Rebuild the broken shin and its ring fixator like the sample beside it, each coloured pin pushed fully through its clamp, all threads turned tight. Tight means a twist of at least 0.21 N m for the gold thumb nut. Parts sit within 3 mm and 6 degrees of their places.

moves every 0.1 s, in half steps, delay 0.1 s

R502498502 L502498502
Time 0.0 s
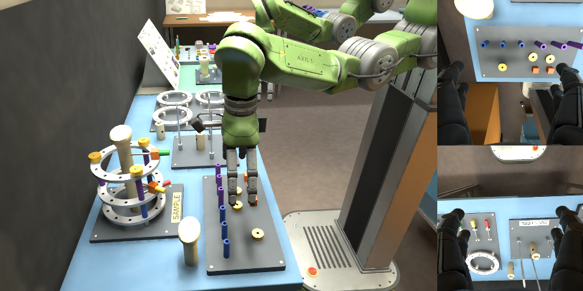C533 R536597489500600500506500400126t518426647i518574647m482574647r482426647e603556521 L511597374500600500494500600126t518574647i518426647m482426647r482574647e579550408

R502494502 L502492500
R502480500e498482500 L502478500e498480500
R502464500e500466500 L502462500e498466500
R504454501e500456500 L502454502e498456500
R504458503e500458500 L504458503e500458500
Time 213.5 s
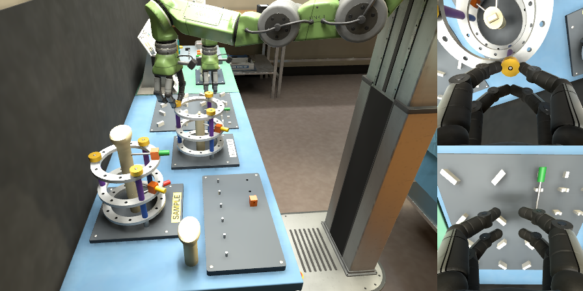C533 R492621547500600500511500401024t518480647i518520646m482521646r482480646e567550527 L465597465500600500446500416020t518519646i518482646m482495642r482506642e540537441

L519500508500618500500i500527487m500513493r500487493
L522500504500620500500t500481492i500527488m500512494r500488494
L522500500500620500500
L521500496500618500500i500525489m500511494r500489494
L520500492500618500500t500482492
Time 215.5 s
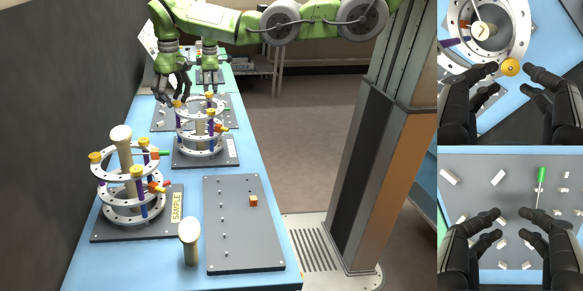C533 R492621547500600500511500401024t518480647i518520646m482521646r482480646e567550527 L465596464500600500446500416033t518525647i518476647m482476646r482524646e539534441

L500498480502382500500
L504498480500382500500
L505498483500382500500
L510498482500380500500
L514498482500380500500
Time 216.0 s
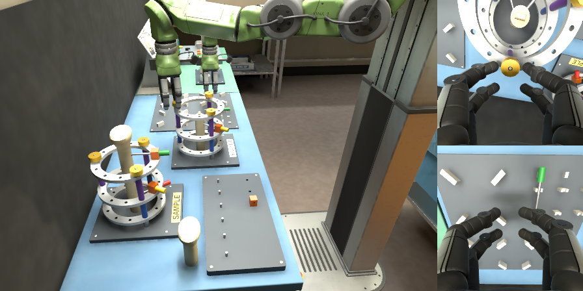C533 R492621547500600500511500401024t518480647i518520646m482521646r482480646e567550527 L465596460500600500547500412033t518525647i518476647m482476647r482524646e540530439

L517498485500382500500
L518500489502382502500
L520498494502382502500
L521498498500382500500
L520498502500382498500
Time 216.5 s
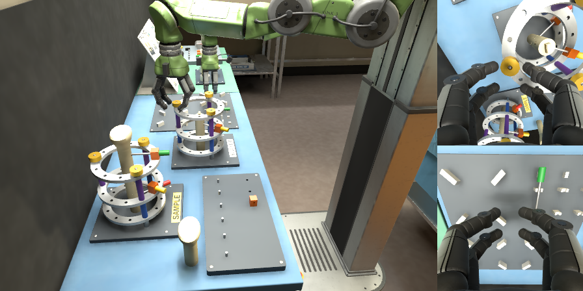C533 R492621547500600500511500401024t518480647i518520646m482521646r482480646e567550527 L469596458499600500600501498033t518525647i518476647m482476647r482524646e545527437

L519500506500382500500
L519500508500380500500
L516500511502380500500
L514502513502382500500
L509502514500382500500
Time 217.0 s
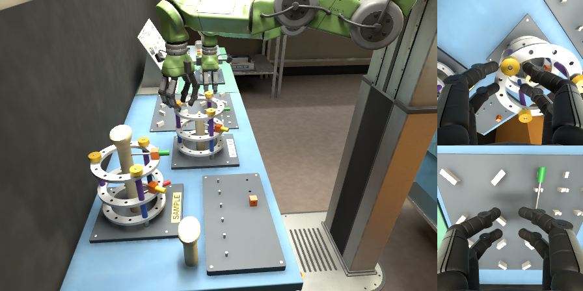C533 R492621547500600500511500401024t518480647i518520646m482521646r482480646e567550527 L473596460500600500551500586033t518525647i518476647m482476647r482524646e547524438

L505502515500384500500t500496500i500503500m500503500r500498501
L502500513500404500500t500494500i500505500m500505500r500496501
L500498508500430500500i500505500
L501498504500462500500t500494500i500505500m500505500r500494500
Lt500499500i500505500m500505500r500494500
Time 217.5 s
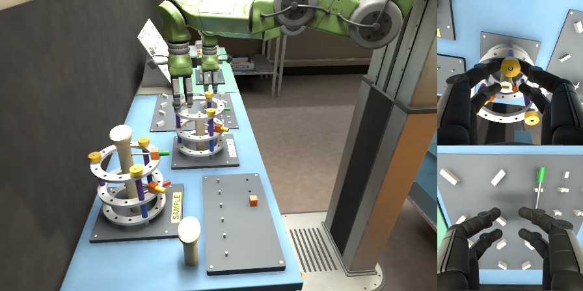C533 R492621547500600500511500401024t518480647i518520646m482521646r482480646e567550527 L473597463500600500471500596024t518520647i518480647m482480646r482521647e547524439

Lt501493497i500509496m500508497r500490496e504548499
Lt501481491i500526488m500524489r500476488e505548497
Lt500472485i500538478m500534480r500466479
Lt500473486i500536480m500527484r500474484
L503498496500504502500t500473487m500522487r500478488
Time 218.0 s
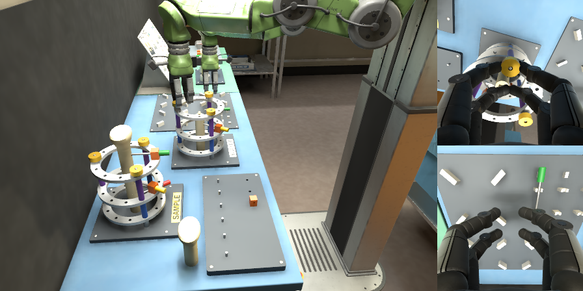C533 R492621547500600500511500401024t518480647i518520646m482521646r482480646e567550527 L473597464500600500469500595020t518518646i518482646m482495641r482505641e547524440

L503496494500522502500t500475488i500535481m500520488r500480489
L504496491500548500500i500534482m500520489
L501496484500580500500t500476489i500534483m500519490r500481490
L500496482500604500500t500477489i500533483m500518490r500482490
L496496481500616500500t500477490i500532484m500517490r500483491
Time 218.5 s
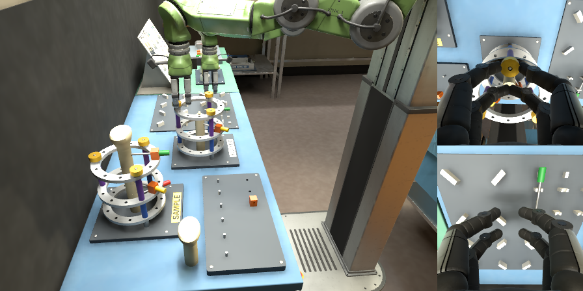C533 R492621547500600500511500401024t518480647i518520646m482521646r482480646e567550527 L474597462500600500511501599019t518517646i518482646m482494642r482505641e547527438

L493496482500618500500t500478490i500531485m500517491r500484491
L489496484500620500500t500479491i500530486m500516492r500485492
L486498487500620500500i500529486m500515492
L485498491500618500500i501528487r500486493
L485498495500618500500t500480491m500514492r500487493
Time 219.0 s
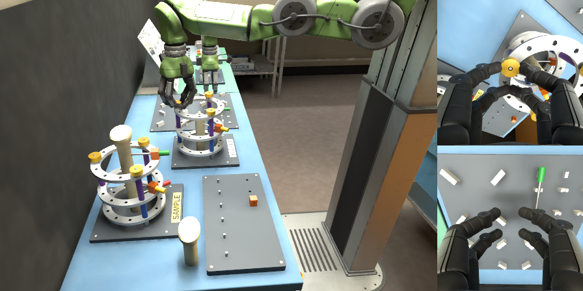C533 R492621547500600500511500401024t518480647i518520646m482521646r482480646e567550527 L471597458500600499592500540020t519518646i518482646m482494642r482505642e545530437

L484496499500620500500t500480492i501527488m500513493
L485498503500620500500t500481492i501526488r500488494
L487498506500618500500i501526488
L488498510500618500500i501526489m500512494
L491498513500618500500
